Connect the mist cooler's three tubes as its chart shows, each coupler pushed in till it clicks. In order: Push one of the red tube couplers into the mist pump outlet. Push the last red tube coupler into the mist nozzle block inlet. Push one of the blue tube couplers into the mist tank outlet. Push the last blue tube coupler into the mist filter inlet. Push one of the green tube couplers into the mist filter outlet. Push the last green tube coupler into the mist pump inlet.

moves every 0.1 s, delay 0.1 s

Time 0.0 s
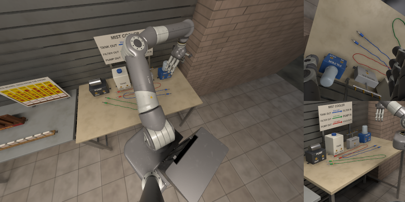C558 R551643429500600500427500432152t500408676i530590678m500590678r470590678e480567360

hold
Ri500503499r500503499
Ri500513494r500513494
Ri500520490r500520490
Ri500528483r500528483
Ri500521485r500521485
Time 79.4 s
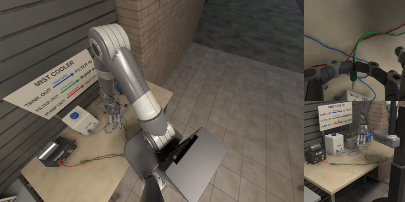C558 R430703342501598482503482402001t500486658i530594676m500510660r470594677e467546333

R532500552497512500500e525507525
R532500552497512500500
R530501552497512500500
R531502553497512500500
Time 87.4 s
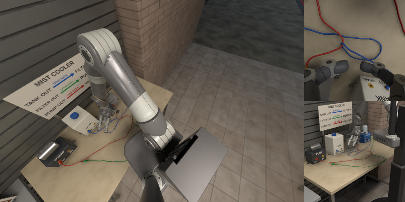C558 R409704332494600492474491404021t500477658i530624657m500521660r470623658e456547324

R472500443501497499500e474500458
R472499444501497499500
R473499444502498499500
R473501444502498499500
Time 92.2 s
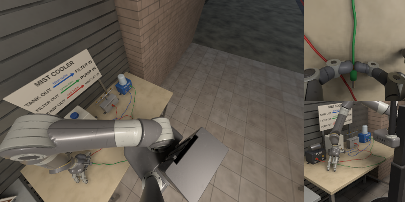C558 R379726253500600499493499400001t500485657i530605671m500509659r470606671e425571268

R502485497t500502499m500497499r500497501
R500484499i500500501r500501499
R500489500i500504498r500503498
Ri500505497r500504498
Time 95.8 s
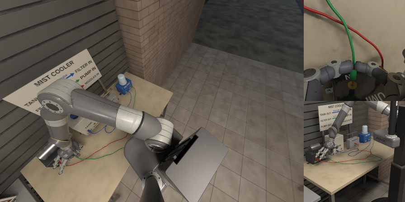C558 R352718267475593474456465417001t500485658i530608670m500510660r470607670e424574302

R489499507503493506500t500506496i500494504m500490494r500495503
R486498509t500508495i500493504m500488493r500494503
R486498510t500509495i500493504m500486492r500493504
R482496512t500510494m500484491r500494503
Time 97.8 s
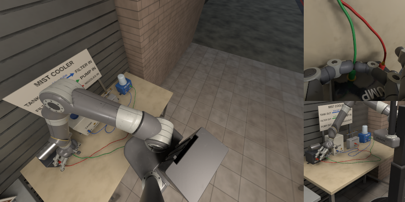C558 R348719270472593475463466414000t500486659i530595676m500509660r470595676e424575303

R510499494t500494499i500521487m500508500r500517491
R513498493501499498500t500490500i500524484m500513501r500520487
R514489492503499496500t500489501i500516489m500514502r500516489
R513481490505499494500t500493500i500510492m500508501r500513490
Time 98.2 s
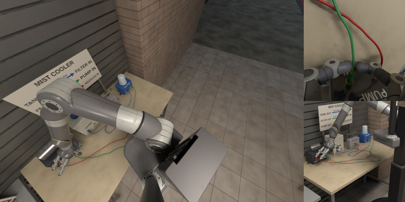C558 R352717267474593476463467413012t500481658i530619662m500516660r470615665e424573302

R516474489507499493500t500497500
R520469487509499492500t500498500m500502500
R524463484509499491500t500491501m500509500
R529460481509500490500e525470455
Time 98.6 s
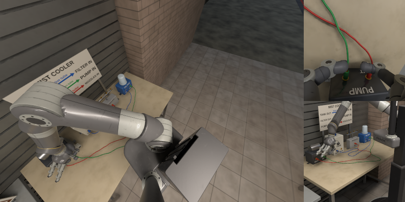C557 R362703261486598487462483409026t500474658i530625657m500524660r470624657e432558283

R529460481509500490500t500493500e526473460
R526464482508499491500e523479471
R519474488506500493500e517486481
R512483493504500495500e511492488
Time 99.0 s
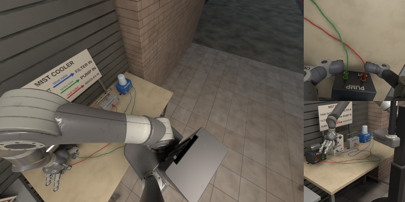C557 R372689255496600497461496408038t500468658i530625657m500530660r470624657e440550272

R506491496
hold
hold
hold
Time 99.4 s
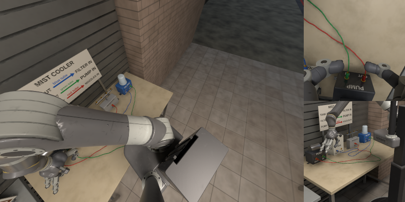C558 R374686253499600500461499408039t500467658i530625657m500530660r470624657e444547268

hold
hold
hold
hold
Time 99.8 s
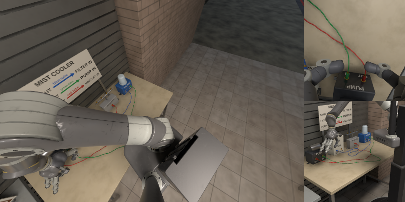C558 R374686253500600500461499408039t500467658i530625657m500530660r470624657e443547268

hold
hold
hold
hold
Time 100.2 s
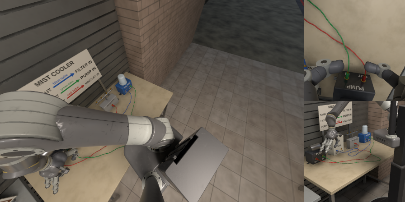C558 R374686253500600500461499408039t500467658i530625657m500530660r470624657e443547268

done
